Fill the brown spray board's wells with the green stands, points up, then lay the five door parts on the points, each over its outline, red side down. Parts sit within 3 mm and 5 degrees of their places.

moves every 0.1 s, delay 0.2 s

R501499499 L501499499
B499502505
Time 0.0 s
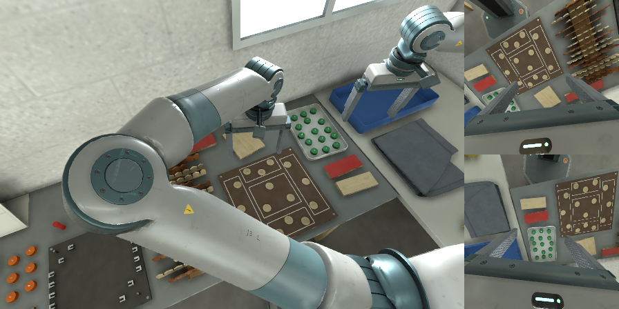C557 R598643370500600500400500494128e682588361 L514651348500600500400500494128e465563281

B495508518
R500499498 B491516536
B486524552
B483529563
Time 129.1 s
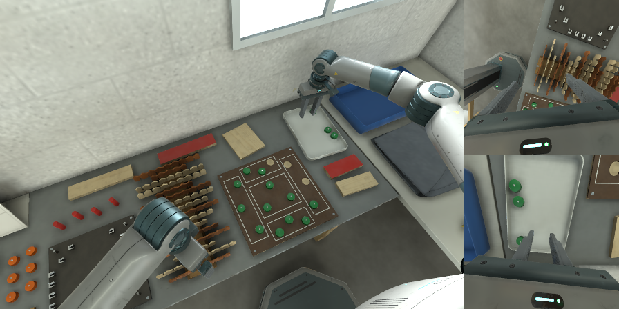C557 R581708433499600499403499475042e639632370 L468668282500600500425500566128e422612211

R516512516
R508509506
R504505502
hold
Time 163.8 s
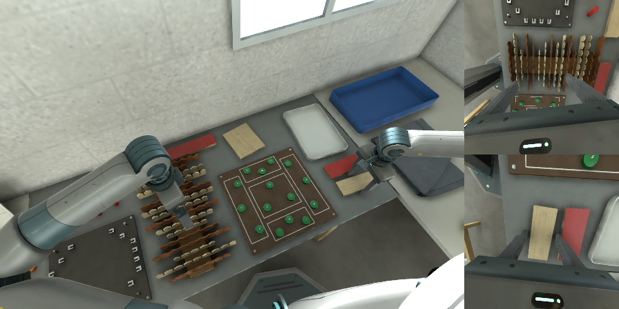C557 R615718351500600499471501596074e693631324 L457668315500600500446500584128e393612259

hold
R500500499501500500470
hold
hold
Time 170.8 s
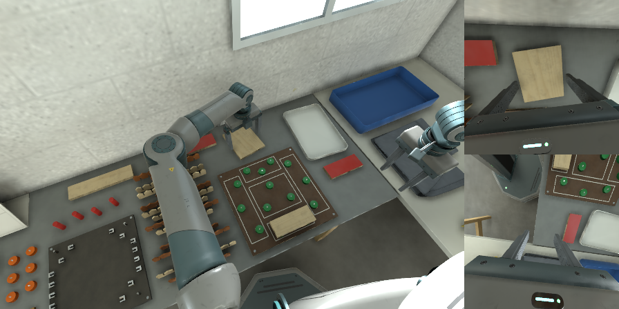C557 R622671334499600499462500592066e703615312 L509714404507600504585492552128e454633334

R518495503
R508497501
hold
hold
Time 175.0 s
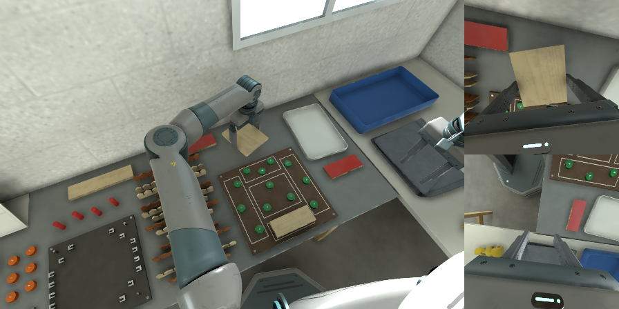C557 R635669337500600499462501592066e710616301 L511705400500600501573499569125e456625335

L519496451499473499500e489495495
L520498451500473499500e493495497
L520499450500473499500e494494497
L520499450499473500500
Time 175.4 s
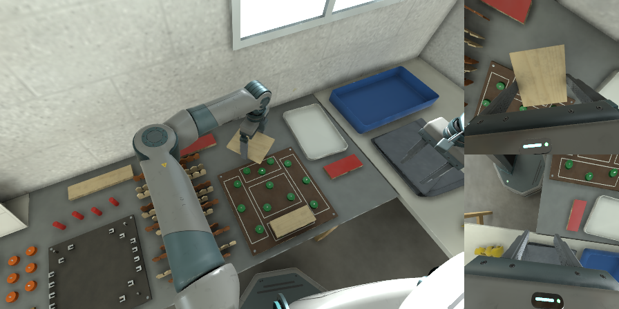C557 R635669337500600499462500592066e710616301 L517701386500600501550500587125e452622332

L520499450499473500500
L520498451499473500500
L520499451499473500500
L520499451499473500500
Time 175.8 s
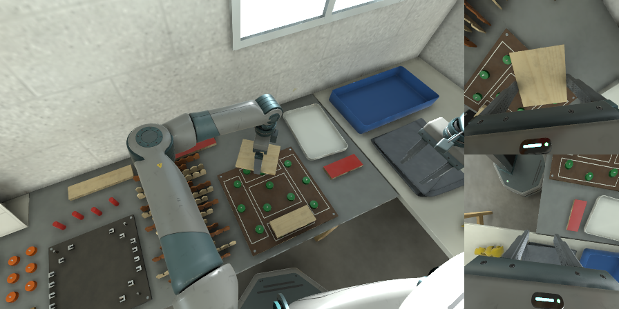C557 R635669337500600499462500592066e710616301 L524701371500600501523499597125e449620331

L520500451500473500500
L520502451500474500500e508499504
L518506453500474499500
L515512462499477499500
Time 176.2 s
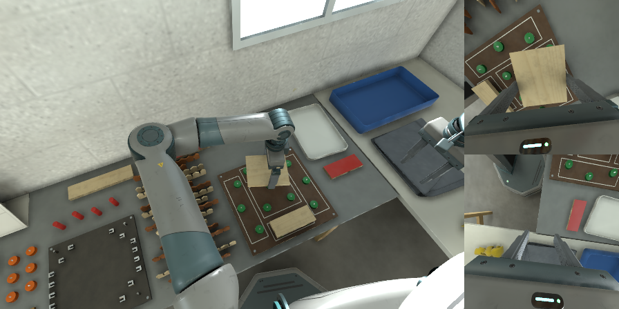C557 R635669337500600499462500592066e710616301 L531701357499600501494499600125e451620332

L511517472499480499500
L506519483499486500500
L502518491
L500515496
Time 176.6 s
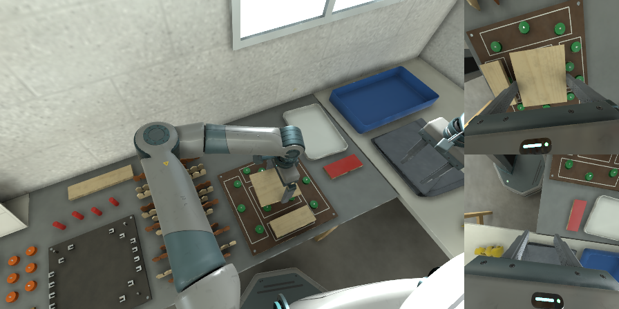C557 R635669337500600500462500592066e710616301 L536704345500600501469499595125e453621333

L499513497
hold
L499504499
hold
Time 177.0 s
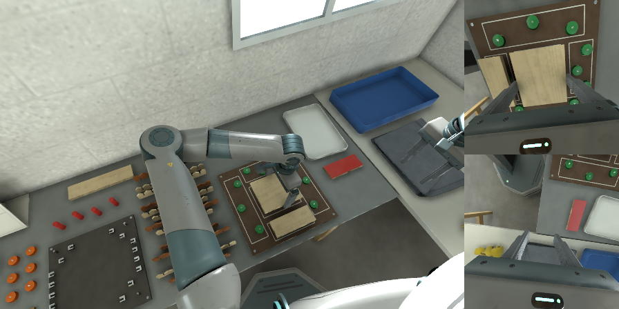C557 R635669337500600500462500592066e710616301 L537709342500600500462500593125e454625334

hold
hold
hold
hold
hold
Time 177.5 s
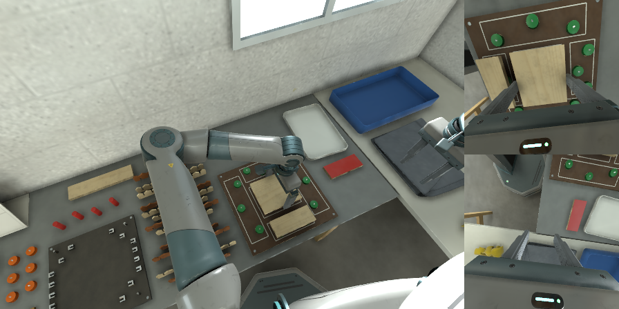C557 R635669337500600500462500592066e710616301 L537711343500600500462500593125e454626334

hold
L500501499
L500503499
L500504499
L500504499
L499503499
L499503498500500500510
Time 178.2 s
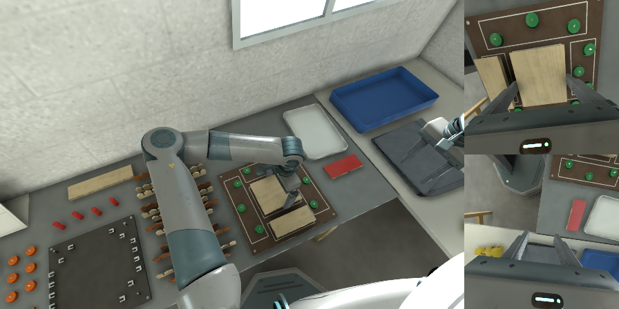C557 R635669337500600500462500592066e710616301 L537712343500600500462500593125e455627334

hold
L499499499
L499493499
L499486499501499500500
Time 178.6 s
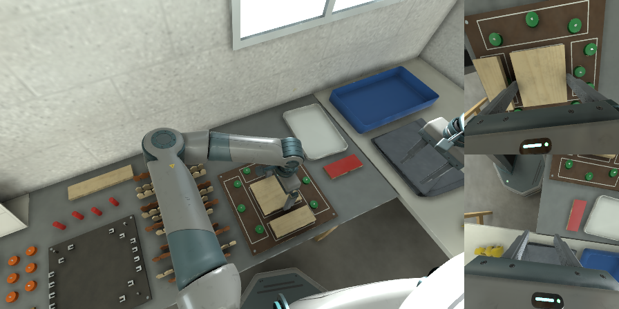C557 R635669337500600500462500592066e710616301 L537713342500600500462500593128e455628334

L498479499501497500500
L497474499500493500500
L493466500500487500500e491476496
L487460501500481500500
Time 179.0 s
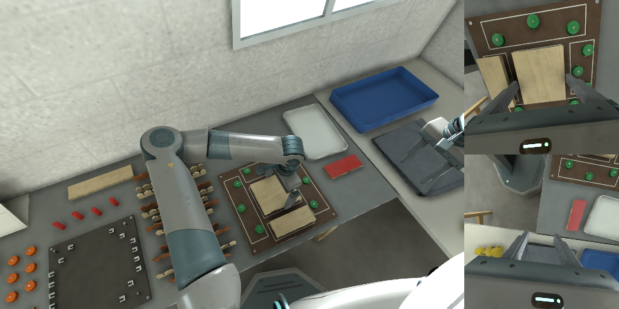C557 R635669337500600500462500592066e710616301 L537709342500600501461499592128e454626334

L477459502500477500500
L467462504500475500460
L457472505500474500460
L450483506500473500460
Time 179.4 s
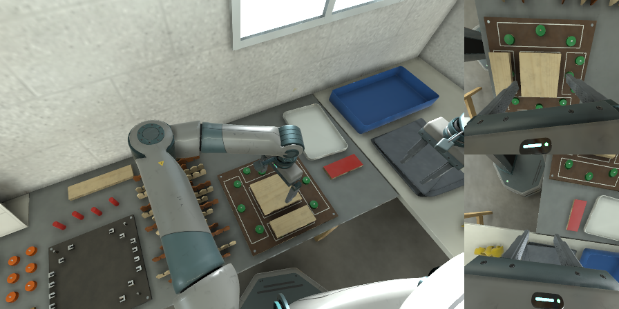C557 R635669337500600500462500592066e710616301 L533697343500600501444499583128e451618332

L446492506500473500484
L445496507500473500500
L444498507500473500500e457501469
L444499507500473500500e459501468
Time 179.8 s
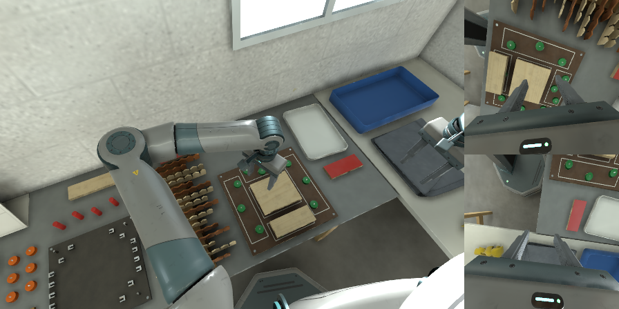C557 R635669337500600500462500592066e710616301 L518692345500600500423500563074e438614324

L444500507500473500500e461500467
L444500507500474500500
L444500507500474500500
L444499507500473501500
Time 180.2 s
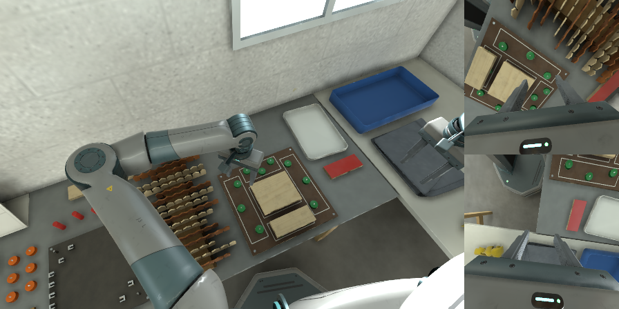C557 R635669337500600500462500592066e710616301 L501692347500600500408500539074e425614314

L444499507500473501500
L444499507500473501500
L444499507500473500500
L444499506500473500500e477502469
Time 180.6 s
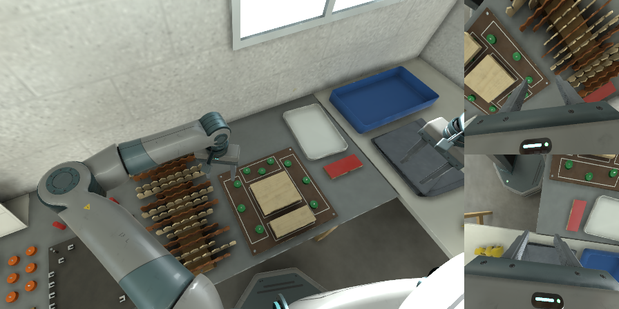C557 R635669337500600500462500592066e710616301 L484692350500600500401500511074e415615304

L444499507500473500500e480501471
L444499507500473501500e482501473
L444499507500473501500e483502473
L444499507500474501500e485503475
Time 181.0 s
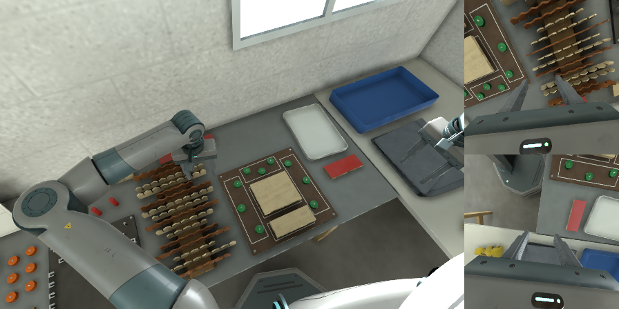C557 R634669337500600500462500592066e710616301 L466692352500600500402500482074e407616293

L445500506501474501500e487503477
L445499507501474501500e488503478
L445499507500473501500e490502481
L444499507500473500500e492502484
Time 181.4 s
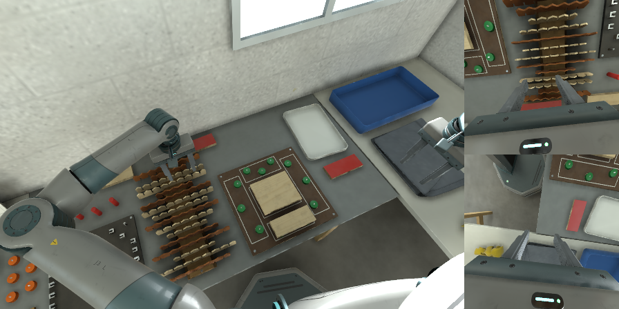C557 R634669337500600500462500592066e710616301 L447692354500600500412500452074e401617283

L444499507500473500500
L444499507500473501500
L445499507500473501500
L445499507500473501500
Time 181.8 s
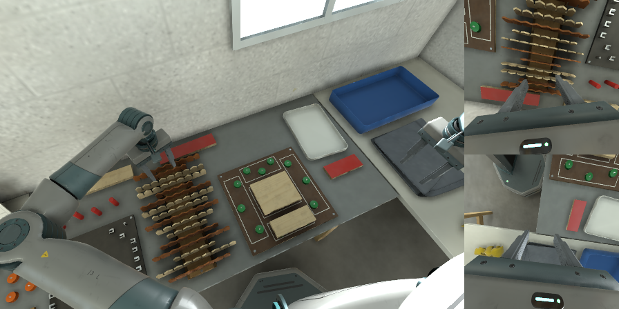C557 R634669337500600500462500592066e710616301 L432692356500600499427500431074e399618279

L445500507501473501500
L445499507501473501500
L445499507501474501500e500500500
L445499507500474501500e502499504
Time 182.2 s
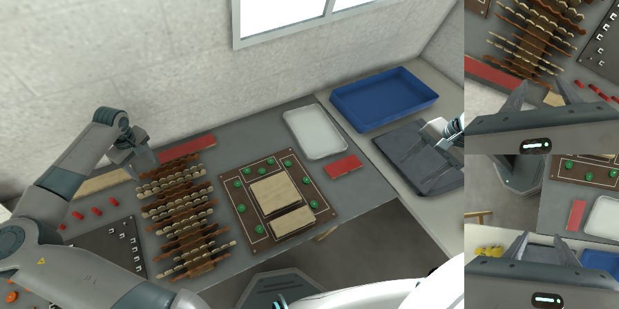C557 R634669337500600500462500592066e710616301 L415692359500600499450499413074e398619276

L445499507500473501500e503500506
L445499507500473501500e505499510
L445500507500473501500
L446502507501473501500
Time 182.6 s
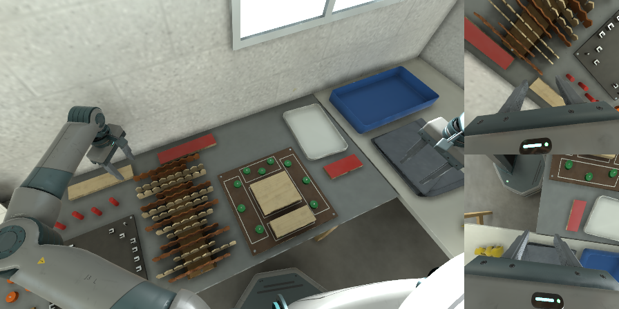C557 R634669337500600500462500592066e710616301 L398692361500600499477499403074e398619276

L450510506501473501500
L455522505501474501500
L467534503500474501500
L479542502500475501500
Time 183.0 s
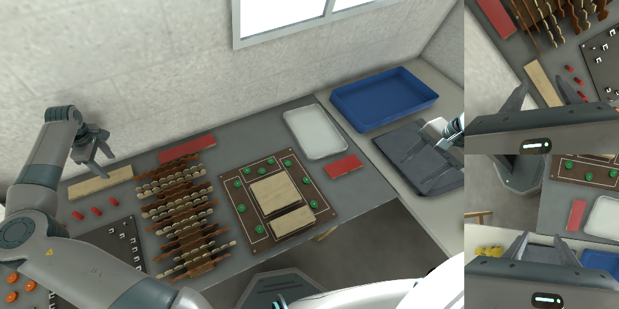C557 R634669337500600500462500592066e710617301 L379695363501600500509499400074e400621281

L490541501500478501500
L496535500500482501500
R501499498 L499525499
L500517499
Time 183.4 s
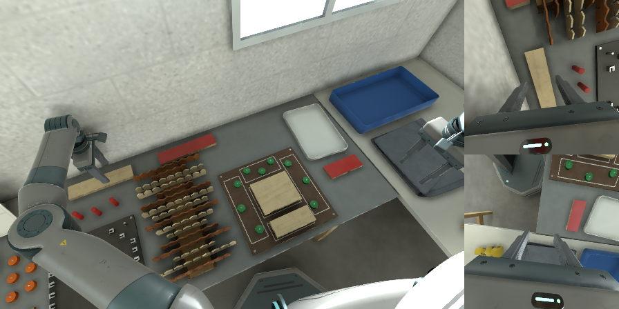C557 R634669337500600500462500592066e710617301 L374706364500600499531499405074e401625284

L500510499501498500500
hold
hold
L501499499
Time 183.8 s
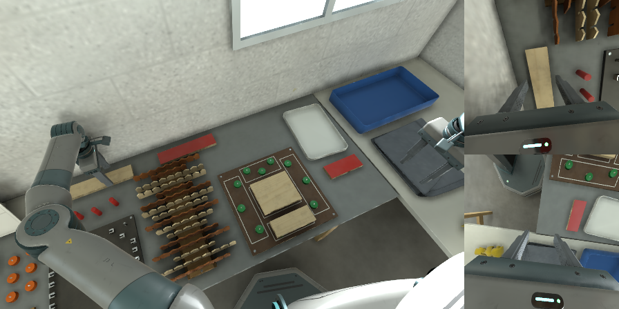C557 R634669337500600500462500592066e710617301 L374712364500600499538499407074e402629285

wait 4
L501498499
L502498500
hold
hold
L502503500
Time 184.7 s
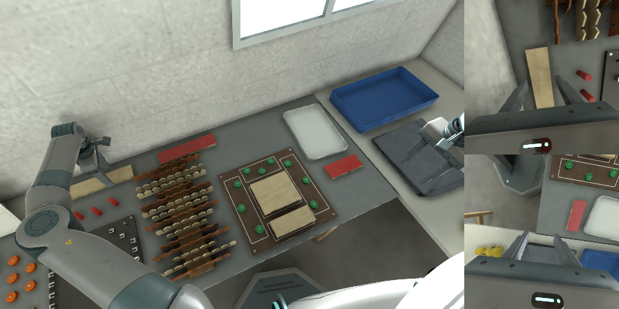C557 R634669337500600500462500592066e710617301 L374712364500600500538500407074e402629285

L501508500e504501506
L501514500
L501518500
L501517499
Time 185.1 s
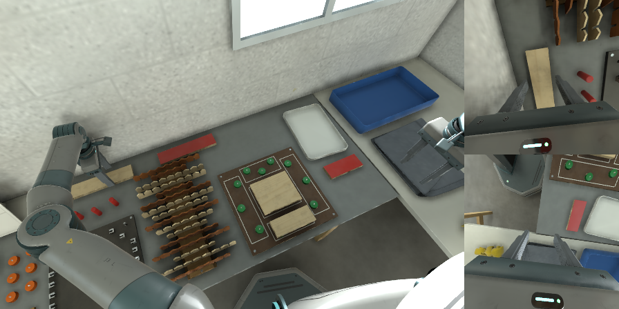C557 R634669337500600500462500592066e710617301 L374713365500600500538500407074e402629285

L501513499
L500507499
hold
hold
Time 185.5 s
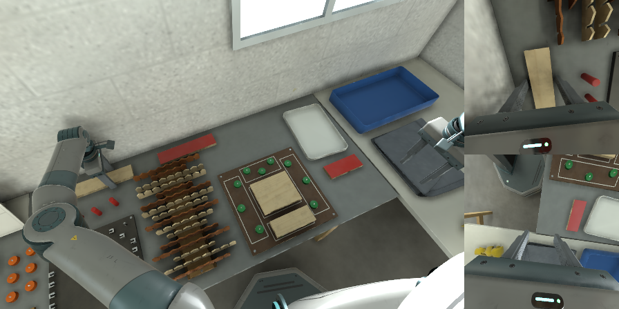C557 R634669337500600500462500592066e710616301 L374719365500600500538499407074e403631287

L501499499500500500470
hold
hold
hold
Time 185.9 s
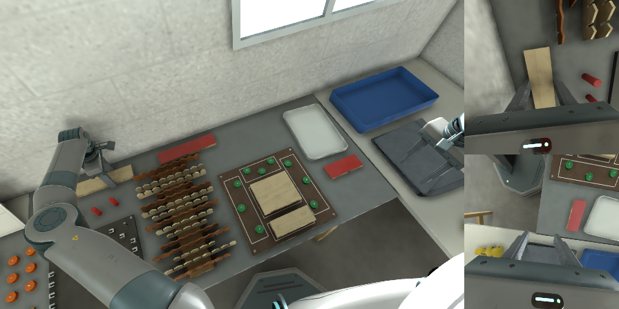C557 R634669337500600500462500592066e710616301 L374719365500600500538499407058e403632287

L501497499
L501492499
L501484499
L501471499
L501461498
L501456498500501501500
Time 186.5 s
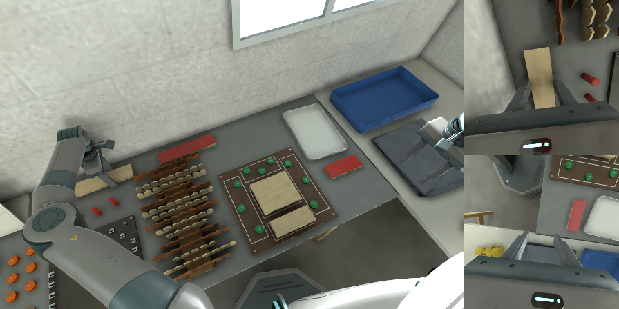C557 R634669337500600500462501592066e710616301 L374717365500600500538499407058e403631287

L503454498500504501500
L510452496500508501500
L521449493500513500500e494477487
L536455487500516500500e491477479
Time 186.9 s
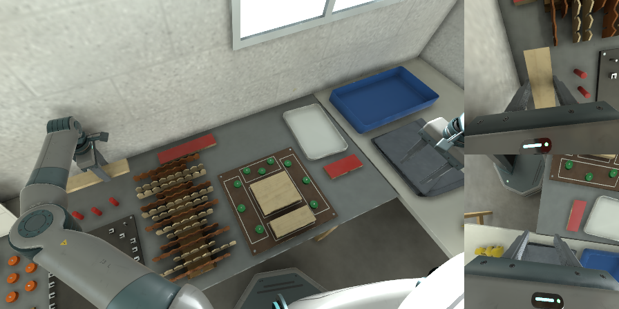C557 R634669337500600500462500592066e710616301 L375705364500600500536500407058e401626284

L550464483500519500500
L563478479499520500500
L571488477499521499500
L575495476499522499500
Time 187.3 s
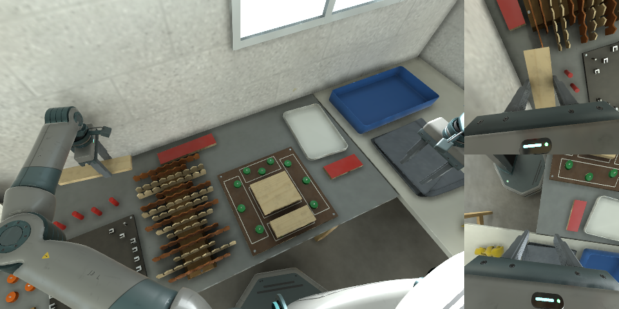C557 R634669337500600499462501592066e710617301 L385692361499600500520501402058e399619278

L576498475500522499500
L577499475500522499500e497498492
L577499474499522499500
L577499475499522499500
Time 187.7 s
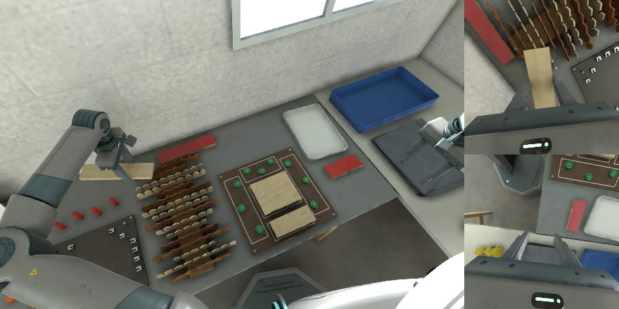C557 R634669337500600499462501592066e710617301 L408690355499600500497500400058e396618271

L577500475499522499500
L577500475499522499500
L577499475500522499500e508496519
L577499475500522499500e511495525
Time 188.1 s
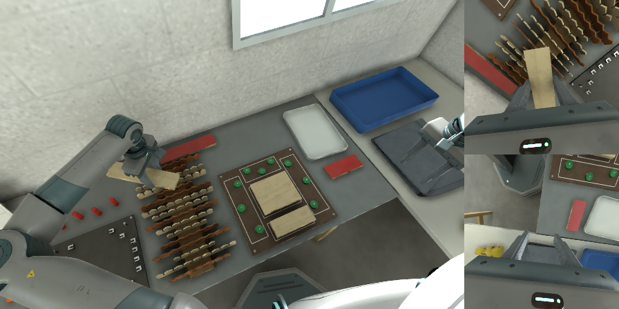C557 R634669337500600500462501592066e710616301 L431690348499600500474500404058e396618270

L578499475500522499500e513493529
L578500475499522499500e517494536
L577500475499522499500e521494541
L577500475499522499500e525493545
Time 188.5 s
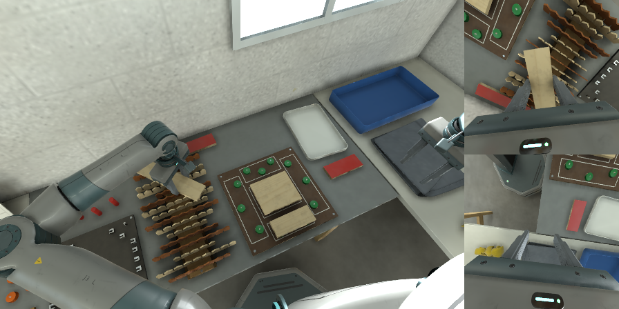C557 R634669337500600500462500592066e710616301 L455690341499600500452500412058e398616276

L577499475500522499500
L577499475500522499500
L576499475500522499500
L575502475500521500500
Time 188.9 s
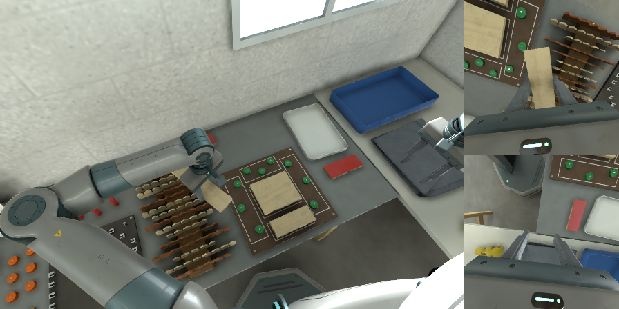C557 R634669337500600499462501592066e710616301 L478690334499600500433500426058e405614289

L571507475499521500500e551497557
L560518475500520500500
L545530476500519499500
L527539478500516499500
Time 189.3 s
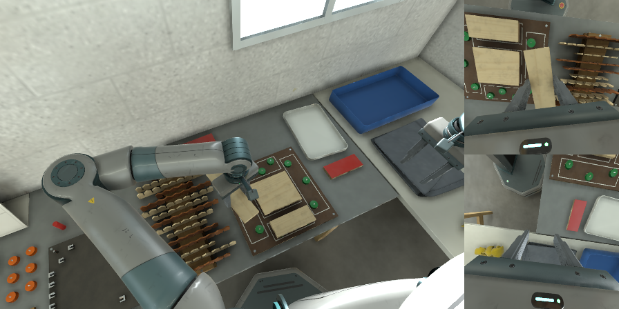C557 R635669337500600500462501592066e710616301 L501691327499600500418499443058e418613307

L513542482500514499500
L504535487500510499500
L501527492
L500519496500503500500
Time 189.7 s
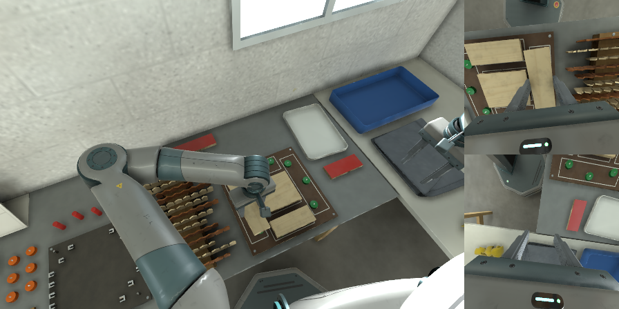C557 R635669337500600500462500592066e710616301 L510703321499600500409499458058e427619317

L499515498
L499509499
hold
hold
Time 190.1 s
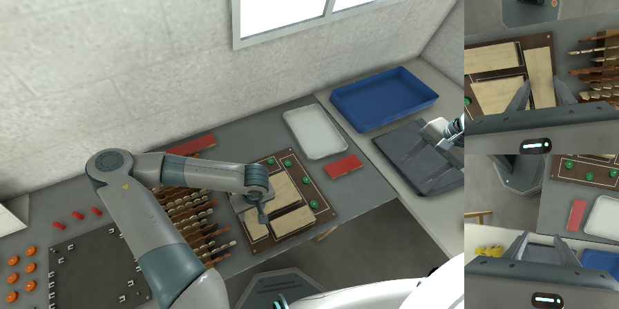C557 R635669337500600500462500592066e710616301 L511710320499600499407499462058e428625318

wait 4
L498500499
hold
hold
hold
